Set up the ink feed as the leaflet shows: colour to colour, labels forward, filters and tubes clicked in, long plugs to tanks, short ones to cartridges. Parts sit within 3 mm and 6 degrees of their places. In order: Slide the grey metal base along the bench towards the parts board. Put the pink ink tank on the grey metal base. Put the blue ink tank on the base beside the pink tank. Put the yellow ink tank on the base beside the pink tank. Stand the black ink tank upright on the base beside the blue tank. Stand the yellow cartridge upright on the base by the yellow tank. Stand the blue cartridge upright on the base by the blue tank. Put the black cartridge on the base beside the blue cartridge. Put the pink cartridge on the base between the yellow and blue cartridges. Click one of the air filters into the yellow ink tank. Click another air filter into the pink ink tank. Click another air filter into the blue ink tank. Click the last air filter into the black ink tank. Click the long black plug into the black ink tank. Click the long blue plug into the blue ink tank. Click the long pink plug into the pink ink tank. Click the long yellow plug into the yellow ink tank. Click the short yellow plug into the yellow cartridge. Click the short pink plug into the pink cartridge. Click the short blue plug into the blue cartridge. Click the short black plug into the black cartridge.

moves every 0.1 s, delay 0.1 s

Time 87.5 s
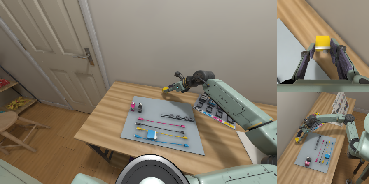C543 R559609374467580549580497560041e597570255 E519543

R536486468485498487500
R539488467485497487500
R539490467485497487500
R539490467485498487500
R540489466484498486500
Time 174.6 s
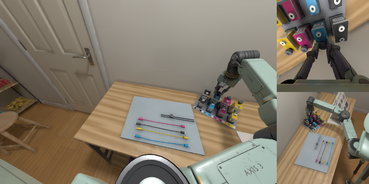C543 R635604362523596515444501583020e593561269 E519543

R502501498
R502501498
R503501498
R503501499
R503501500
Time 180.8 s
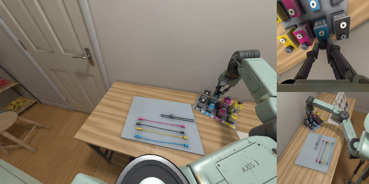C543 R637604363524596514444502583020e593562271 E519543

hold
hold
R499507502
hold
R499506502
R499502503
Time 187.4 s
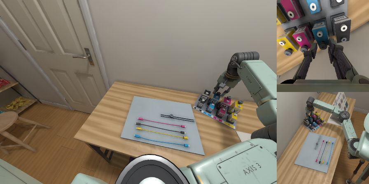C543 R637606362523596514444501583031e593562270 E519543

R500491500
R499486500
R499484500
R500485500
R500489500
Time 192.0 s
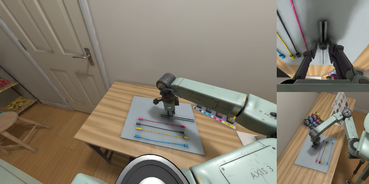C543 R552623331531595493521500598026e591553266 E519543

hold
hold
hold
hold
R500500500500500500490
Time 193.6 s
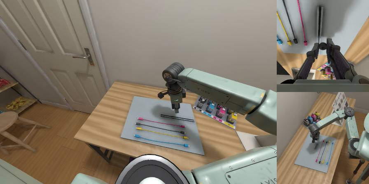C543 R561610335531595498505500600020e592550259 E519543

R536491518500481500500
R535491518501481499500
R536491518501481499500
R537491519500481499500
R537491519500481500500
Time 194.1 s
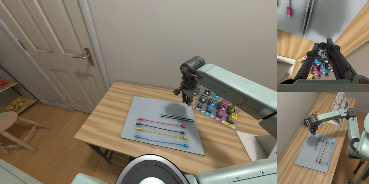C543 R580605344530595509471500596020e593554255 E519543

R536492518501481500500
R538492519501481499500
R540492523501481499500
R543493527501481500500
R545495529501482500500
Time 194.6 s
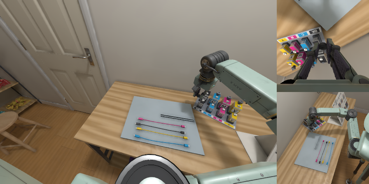C543 R600601355524595518440500580020e595558256 E519543

R544496529501483499500
R541498527500485499500
R536501523500488499500
R529504519501492499500
R521506514
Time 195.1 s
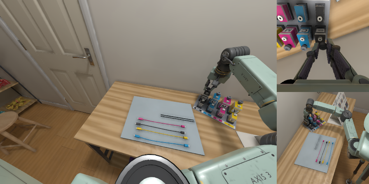C543 R622600368518595524422500562020e593562268 E519543

R511504508
R503502503500500499500
hold
hold
hold
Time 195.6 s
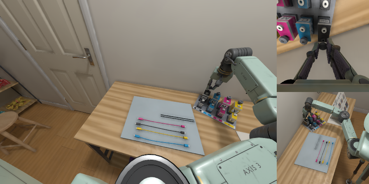C543 R626601371519595525420500561020e593562271 E519543

R499502500
R499505500501500500500
R499507500
R500506500
hold
R500501500
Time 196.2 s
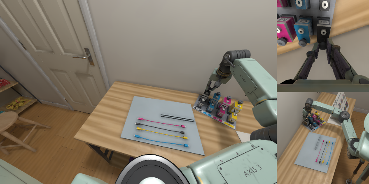C543 R626604371519595525420500561020e593564270 E519543

hold
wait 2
R500501500
R500502500
R500503500
R500503500
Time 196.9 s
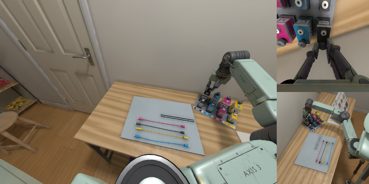C543 R626604371519595525420500561020e593564269 E519543

R500503500
R500504500
R500505500
hold
hold
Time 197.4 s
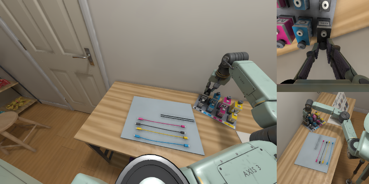C543 R626606371519595525420500561020e594565269 E519543

hold
R500503500
R500507501
R501510501
R501512501
R501513501499500500500
R501511501
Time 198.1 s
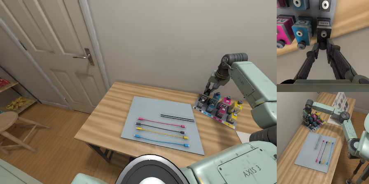C543 R626606372520594526420500561020e594565269 E519543

R500506501
R500501500
R500498500
R500496500
hold
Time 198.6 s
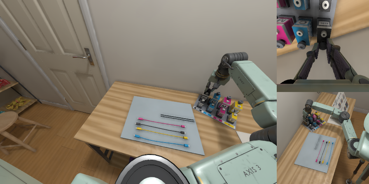C543 R626606371519595525420500561020e593564269 E519543

hold
hold
R499501500
R499502500500500500511
R500502500
R500501500
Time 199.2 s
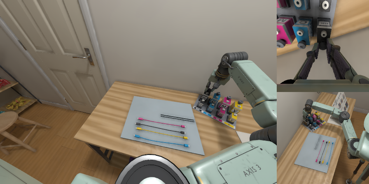C543 R625606371520595525420501561023e593564269 E519543

hold
R500500500
R500496500
R500491500
R500486500
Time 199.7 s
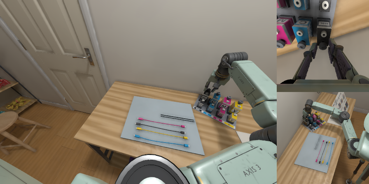C543 R625605371520595525420500561031e593564270 E519543

R500484500
R500486500
R500490500
R500494500
hold
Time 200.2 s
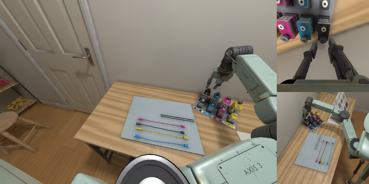C543 R625598371519595525420500560031e592561271 E519543

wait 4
R501501500
hold
hold
hold
R491498489500504501491e503502488
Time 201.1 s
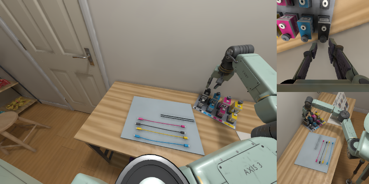C543 R626598371520595525420500561031e592561271 E519543

R481496478500508502500
R474495470500512503500
R471495467499515504500
R472497468498517505500
R474499472498518506500
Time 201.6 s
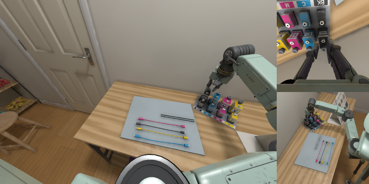C543 R615596359520596521433498575022e594558257 E519543

R476500474498518506500
R476500474498518506500
R477499474498518505500
R477500475498518505500
R476501475499518506500
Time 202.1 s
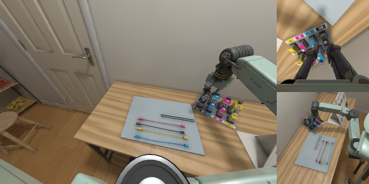C543 R602596345517598513461495592022e594555248 E519543

R475504473499518506500
R474507471498518505500
R473509471498518505500
R473511470498518505500
R473512470498518506500
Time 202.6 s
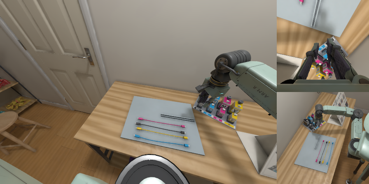C543 R589599331512599506493494600022e594555237 E519543

R472512470498518506500
R472512470499518505500
R473512470499518505500
R473511471498518506500
R475510473498517505500
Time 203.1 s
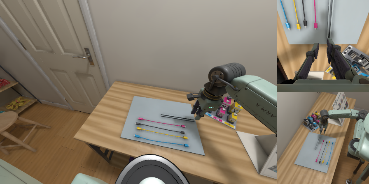C543 R575605315505600502525497597022e592555225 E519543

R478510476499518504500
R486506485500531503500
R495502494500546502500
R500500500499553501500
R500500501499554501500e498492500
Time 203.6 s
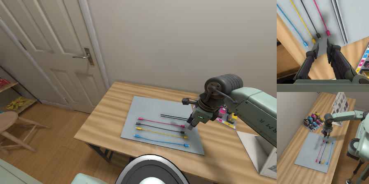C543 R568608307501600500575499567022e588549219 E519543

R500500500500554501500e500500500
R500500500500554500500e502505500
R500500500500556500500e499498500
R500500500500552500500e501503500
R500500500500533500500
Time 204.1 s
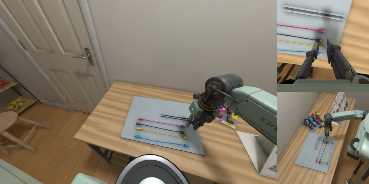C543 R568608307500600500597500474022e588550219 E519543

R500500500500512500500
hold
hold
B500501500
B499505500
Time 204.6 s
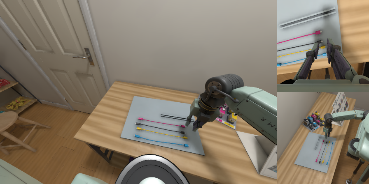C543 R568608307500600500590500456022e588550219 E519543

B498511500
B497518500
B496523500
B495528500
B495532500
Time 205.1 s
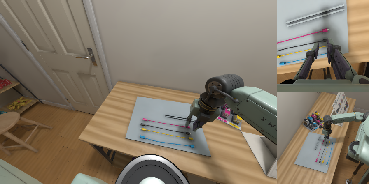C543 R568608307499600500590500456022e588550219 E519543

B494536500
B493539500
B493541500
B493544500
B493543500
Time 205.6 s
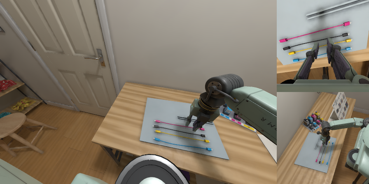C543 R568608307500600500590500456022e588550219 E519543

B493543500
B493541500
B493540500
B494536500
B495532500
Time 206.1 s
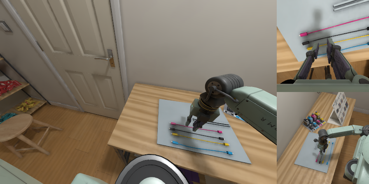C543 R568608307500600500590500456022e588550219 E519543

B496528500
B496523500
B497517501
B498511500
B499505500
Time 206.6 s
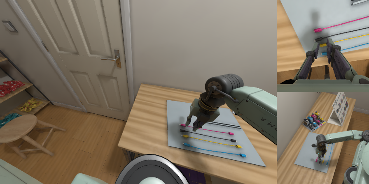C543 R568608307500600500590500456022e588550219 E519543

hold
hold
hold
hold
E495500
E475499
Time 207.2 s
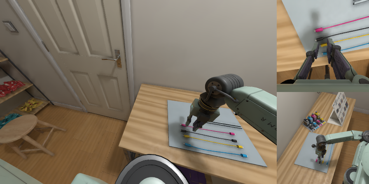C543 R568608307500600500590500456022e588550219 E519543

E444498
E409497
E382496
E368496
E369496
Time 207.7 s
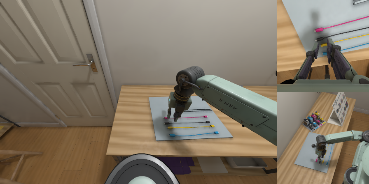C542 R535609326500600500600500493022e586550251 E497542

E387497
E417497
hold
hold
hold
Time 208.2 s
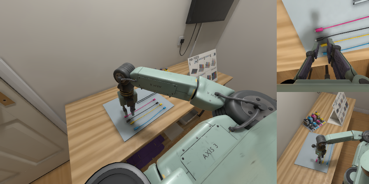C541 R486609330500600500591500540022e566551288 E469541

hold
hold
hold
hold
R499505500500504500500
R499509501500509500500
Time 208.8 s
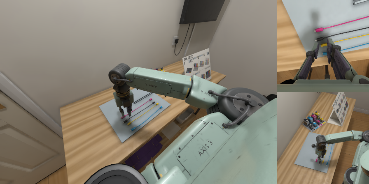C541 R484610330500600500592500540022e565551289 E468541

R499511501500511500500
R499510501500513500500
R499506500500524500500e500505503
R499502500500536500500e501504502
R500500500500543500500e498496499
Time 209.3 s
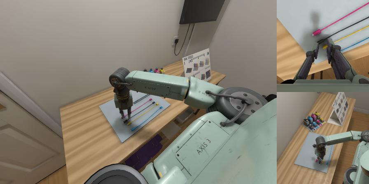C541 R484614330500600500600500502022e565552290 E468541

R500500500500544500500e500501500
R500500500500545500500e499500500
R500501500500542500500e499501501
R500506500500532499500e501508504
R499512501500519500500e501512506
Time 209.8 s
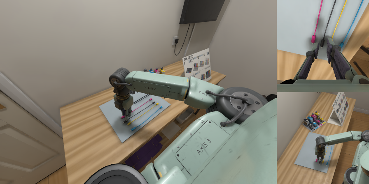C541 R484615330500600500576500435022e565552291 E468541

R498516501500512500500e500508505
R499514500500509500500
R499508499
hold
hold
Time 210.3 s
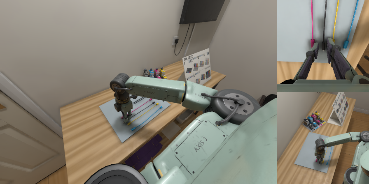C541 R483620330500600500567500425022e565555292 E468541

hold
R501503500500500500497
R501506500
R500510500
R500512500
R500511500
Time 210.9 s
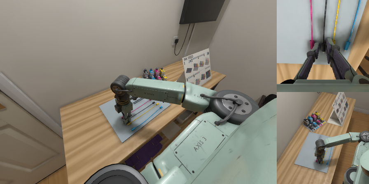C541 R483624330500600500566500425019e565556292 E468541

R500508500
R500506500
R500504500501500500488
R501502499
hold
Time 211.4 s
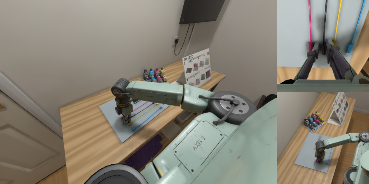C541 R483626330500600500566500425012e565557293 E468541

hold
R500488500
R500473500
R500459500
R500451500
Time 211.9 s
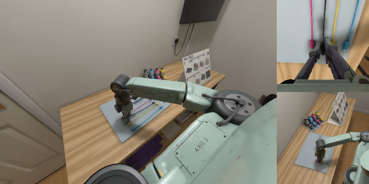C541 R483617330500600501567501425011e565553290 E468541

R500445500e494479494
R500443500e493480495
R500441500e493489502
R501443502499499499500e493495508
R503453509499495500500e491497511
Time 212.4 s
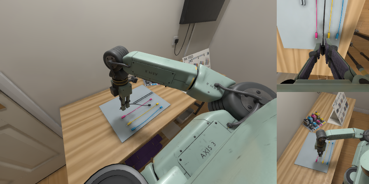C541 R484587330500600501567501426011e562545289 E468541

R506466517499490500500
R508476525500485500500e491496510
R510483531500482499500e491497510
R511487533501480499500
R512489534501480500500
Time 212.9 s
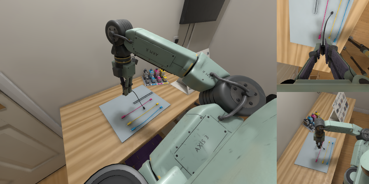C541 R488574343500600499584500446011e558544295 E468541

R512491533501480500500
R512492533500480500500e490500513
R511492533501480499500e489497511
R511493533501480499500e488493508
R511494533501480500500e487491507
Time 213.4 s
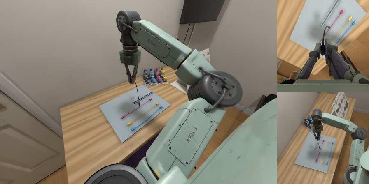C541 R494570360500600499598500479011e553544302 E468541

R512494534501480500500
R512495533501480500500
R512496533501480499500
R511497532501481499500
R510497529501479500500
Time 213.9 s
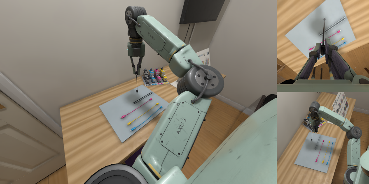C541 R500567377500600499599500515011e545544309 E468541

R506498519501467500500
R502499508501454500500
R500500501501447499500e500502502
R500500500500444500500
R500501500500445500500e501500499
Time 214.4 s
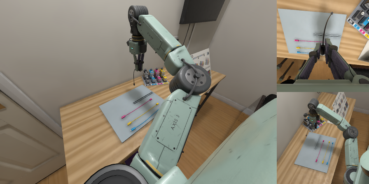C541 R502567382500600500558500581011e542546312 E468541

R500501500500445500500
R500500500500446500500e500499499
R500499500500446500500
R500499500500446500500e500498499
R500500500500450500500
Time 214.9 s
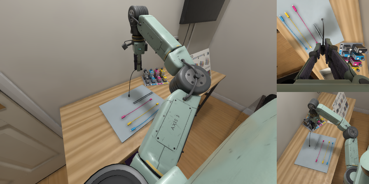C541 R502567382500600500465500594011e542546312 E468541

R500500500500466500500
hold
hold
R500500500500500500500
hold
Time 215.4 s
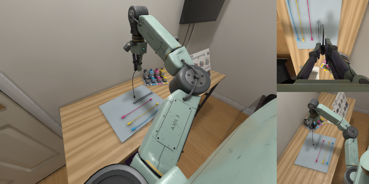C541 R502567382500600500438500579011e542546312 E468541

hold
hold
hold
hold
hold
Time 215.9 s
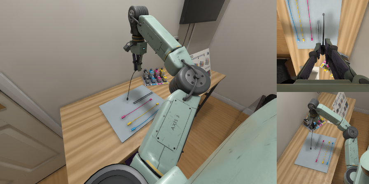C541 R502567382500600500438500579011e542546312 E468541

hold
hold
hold
hold
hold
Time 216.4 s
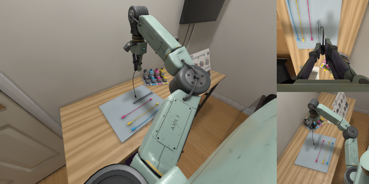C541 R502567382500600500439500579011e542546312 E468541

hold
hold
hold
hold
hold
